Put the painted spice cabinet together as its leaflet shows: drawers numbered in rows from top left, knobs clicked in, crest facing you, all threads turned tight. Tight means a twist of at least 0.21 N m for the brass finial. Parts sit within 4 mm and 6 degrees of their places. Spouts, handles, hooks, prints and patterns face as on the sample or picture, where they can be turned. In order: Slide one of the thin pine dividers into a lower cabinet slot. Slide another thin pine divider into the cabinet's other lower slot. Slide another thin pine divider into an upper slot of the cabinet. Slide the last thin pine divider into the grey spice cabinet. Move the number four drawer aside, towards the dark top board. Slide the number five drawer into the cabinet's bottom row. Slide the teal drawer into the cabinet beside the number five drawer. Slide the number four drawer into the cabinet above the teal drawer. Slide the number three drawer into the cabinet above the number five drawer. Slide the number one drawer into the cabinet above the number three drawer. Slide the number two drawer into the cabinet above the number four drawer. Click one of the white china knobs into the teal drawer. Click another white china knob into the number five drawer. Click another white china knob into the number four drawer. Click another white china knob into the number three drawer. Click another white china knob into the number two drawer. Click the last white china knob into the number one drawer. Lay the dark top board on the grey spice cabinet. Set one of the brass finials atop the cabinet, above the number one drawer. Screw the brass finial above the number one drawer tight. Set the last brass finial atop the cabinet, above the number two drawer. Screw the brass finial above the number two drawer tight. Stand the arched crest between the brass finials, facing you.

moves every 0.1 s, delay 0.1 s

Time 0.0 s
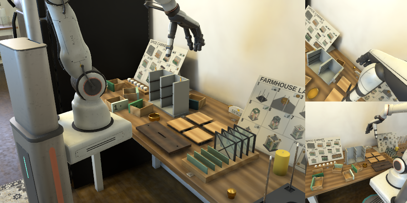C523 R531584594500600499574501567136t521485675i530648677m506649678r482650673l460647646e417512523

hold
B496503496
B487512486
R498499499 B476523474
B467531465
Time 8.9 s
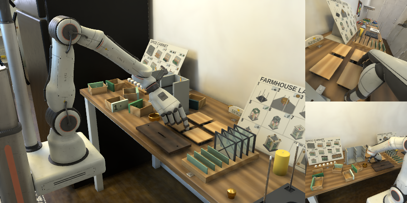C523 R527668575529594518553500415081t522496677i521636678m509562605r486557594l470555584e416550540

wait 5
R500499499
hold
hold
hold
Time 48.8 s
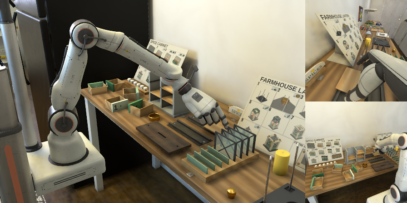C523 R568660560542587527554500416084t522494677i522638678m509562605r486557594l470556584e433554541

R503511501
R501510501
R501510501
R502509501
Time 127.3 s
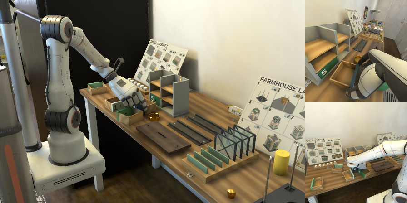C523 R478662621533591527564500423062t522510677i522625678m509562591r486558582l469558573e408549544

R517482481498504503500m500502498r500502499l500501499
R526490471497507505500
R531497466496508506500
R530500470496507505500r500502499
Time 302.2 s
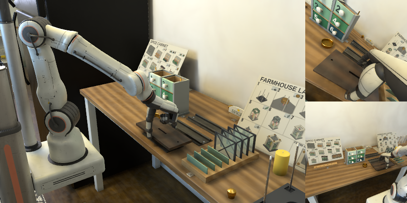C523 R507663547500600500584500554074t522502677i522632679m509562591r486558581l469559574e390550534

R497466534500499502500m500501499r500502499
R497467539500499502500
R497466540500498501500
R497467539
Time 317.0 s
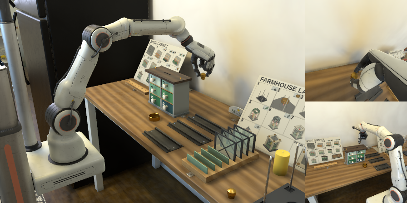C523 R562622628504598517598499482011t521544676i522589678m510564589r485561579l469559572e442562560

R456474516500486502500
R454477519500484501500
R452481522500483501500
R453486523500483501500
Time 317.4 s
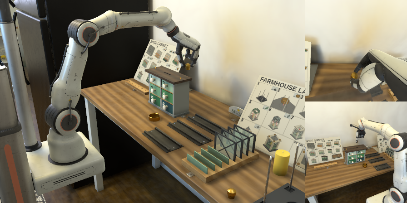C523 R542612636500599517600499503011t521544676i522589678m510564589r485561579l469559572e430555554

R455491524500482501500
R454493526500481501500
R453494527500481501500
R454494526501481501500
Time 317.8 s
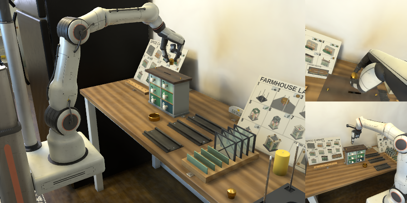C523 R522608647496599515595500530011t521544676i522589678m510564589r485561579l469559572e421552550

R458496524501482501500
R465500520501486501500
R477504513501491502500
R490507506501495502500
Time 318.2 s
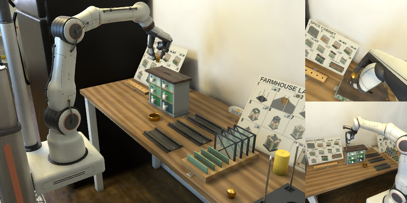C523 R504608657492599514586500551011t521544676i522589678m510564589r485561579l469559572e417551548

R498507501
hold
hold
hold
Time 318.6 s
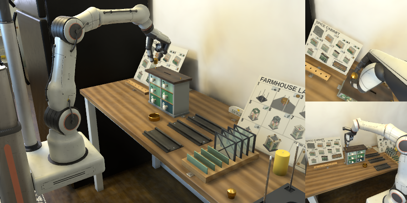C523 R503610658490599514584501554011t521544676i522589678m510564589r485561579l469559572e417551548

hold
hold
R501499498
hold
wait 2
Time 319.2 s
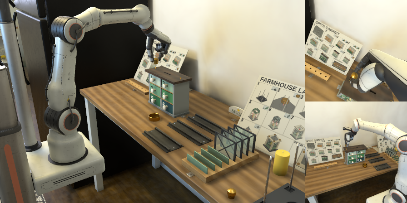C523 R504610658490598514584501554011t521544676i522589678m510564589r485561579l469559572e417551548

R499499499
R499501499
R499503499
R498504499
R498504499
R498504499
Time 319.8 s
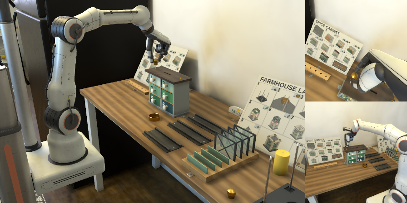C523 R503611658490598514584501554011t521544676i522589678m510564589r485561579l469559572e417551548

R499504499
R499503499
R500503498
R500504498
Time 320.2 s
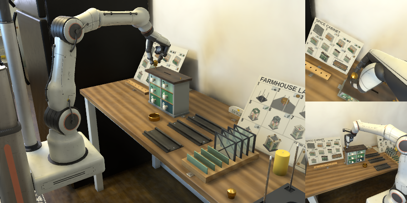C523 R503613658490598514584501554011t521544676i522589678m510564589r485561579l469559572e416551548

R500504499
R499504499
R499504499
hold
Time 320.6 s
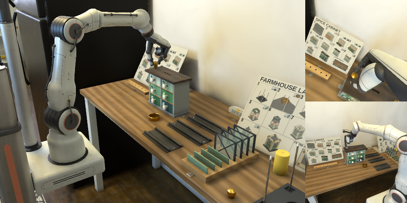C523 R503616658490598514584501554011t521544676i522589678m510564589r485561579l469559572e416551548

R499499499
hold
Rt503514496
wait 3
Rt502509498i501491498
Rt500501500i500498500
Rt500499500i500501500
Rt500499500i500501500
Rt500498500i500502500
Rt500497500i500502500
Ri500503500
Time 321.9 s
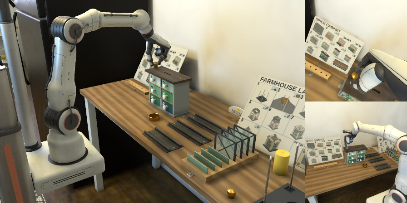C523 R503616658490598514584501554015t520542676i521593678m510564589r485561579l469559572e416551548

Rt500497500m500499502r500499502l500499502
Rt501498500m500499508
Rt501498500m499499508r501497508l500497507
Rm499496507r501498506l500498505
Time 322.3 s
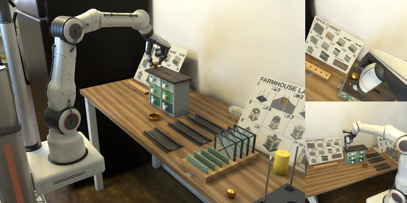C523 R503616658490598514584501554019t521539676i522595678m510563594r486560581l468558574e416551548

Rm500498506r500499504l501498508
Rm500498505r500500503l502499506
Rm500500503l502499504
Rm500501503r500500503l501500502
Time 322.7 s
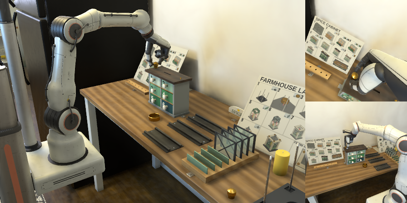C523 R503616658490598514584501554018t521538676i522596678m509560601r486558589l470555583e416551548

R499499499498500499500r500500503
R498499500495500496500m500501502
R498499502492500494500m499501502r500500503
R498498502490500494500r500499502
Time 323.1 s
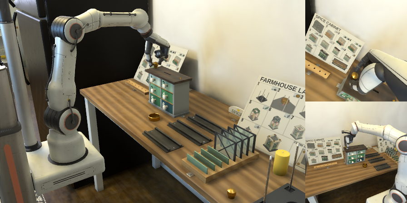C523 R503616658494599509585500553019t521538676i522596678m509561604r486558592l470555584e416551549

R499498501492500495500
R499499500496500497500
hold
hold
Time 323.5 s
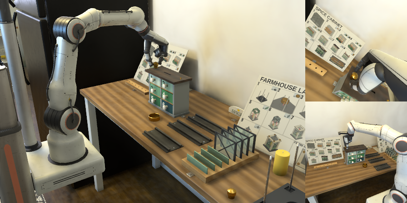C523 R503616658500600500585500553019t521538676i522596678m509561605r486557594l470555584e417552552

Rt500501501i500497500
Rt500504501i500494500
Rt500505500
Rt500506500i500494500
Rt500506500i500498500
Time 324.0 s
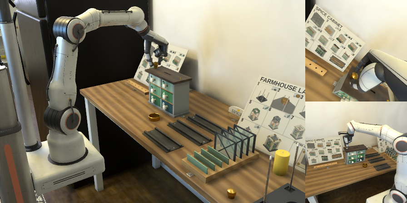C523 R503616658500600500585500553013t521542677i522591679m509561605r486557594l470555584e417552552

Rt500501499i500497499
Rt501506498i501491498m500500499r499500499l500500499
Rt501510496i502486496m500500495r500500496l501500496
Rt501514496i502484495r500500496
Rm500500495r500500496l501501496
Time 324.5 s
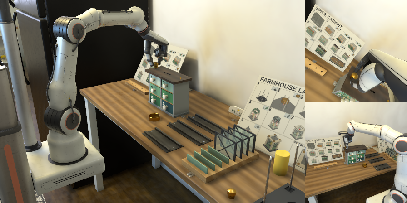C523 R503616658500600500585500553010t521544676i522589678m509562602r486557591l470555582e417552552

Rm500500496r500500496l501501496
Rm500500496r500500496
Rm500500496r500501496l500501497
Rm500500496r500501496l500501497
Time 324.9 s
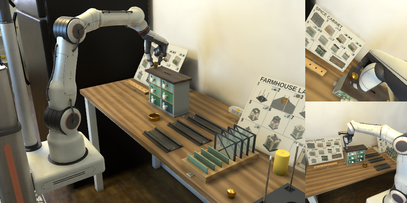C523 R503616658500600500585500553010t521544676i522589678m509562597r486557586l470556577e417552552

Rm500500496r499501496l500501497
Rm500500496r499501497l500501497
hold
Rm500501497r500502498l500501498
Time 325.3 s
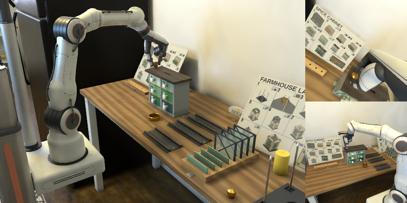C523 R503616658500600500585500553010t521544676i522589678m509562592r486558581l469558573e417552552

hold
hold
Ri502485496m500501499r499502499
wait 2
Rt501510497i502490497m500499502r500499501l500500501
Rt500497500i500503500m500499503r500499503l500499502
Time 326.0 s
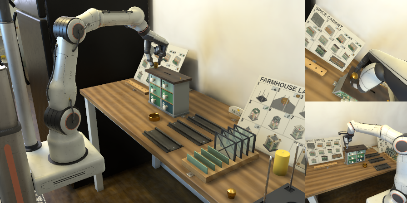C523 R503616659500600500585500553011t521544676i522589678m509564589r485561579l469559572e417552552

Rt499495500i501505500m500499504r500499504l501499503
Rt493497500i507503500m500500504l501499503
Rt486502500i514498500m500500503r500499503
Rt482507500i516492500m500500503l501500502
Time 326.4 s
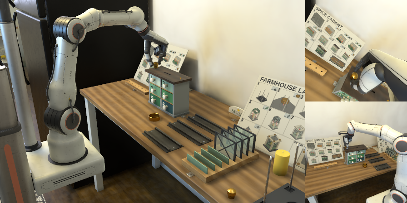C523 R503616658500600500585500553016t517540676i527593678m509563594r486559584l469558575e417552552

Rt487510500i512491500r500499502
Rt496510500i503490499m500500502r500500502l501500502
Rt506512499i496488497
Rt511514498i493486496m500500501
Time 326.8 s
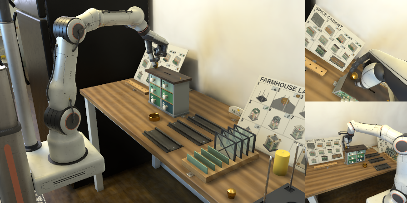C523 R503616658500600500585500553002t502550676i541584678m509563596r486558586l469558577e417552552

Rt513509499i495491497m500500501r500500501
Ri495491497l500500501
Rt513508499i494491497m500500501
Rt514509498i493491496
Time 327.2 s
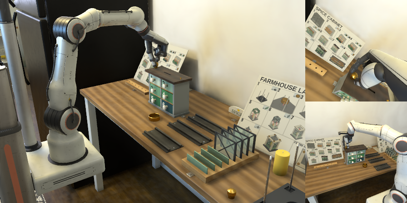C523 R503616658500600500585500553000t506551677i537581678m509563597r486558587l469557579e417552552

Rt514509497i492491496
Rt515511496i492490495m500500501r500500501
Rt515513495i493489495
Rt513514495i494487495
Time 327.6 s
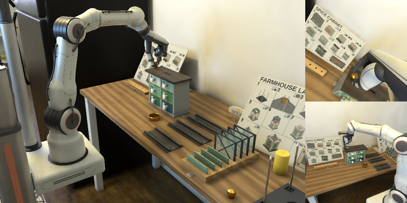C523 R503616658500600500585500553008t513545677i529587678m509563598r486558588l469557579e417552552

Rt511515496
Rt503500500i497501500
Rt501497499i499504500
Rt500496499i500505500
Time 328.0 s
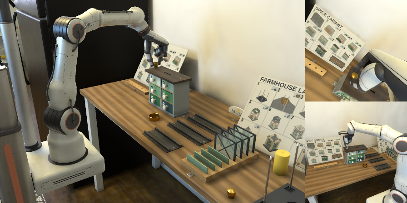C523 R503616658500600500585500553011t521543677i522589678m509563599r486558588l469557579e417552552

Rt496497500i504502500
Rt489501500i511499500
Rt483506500i516494500
Rt484509500i515491500
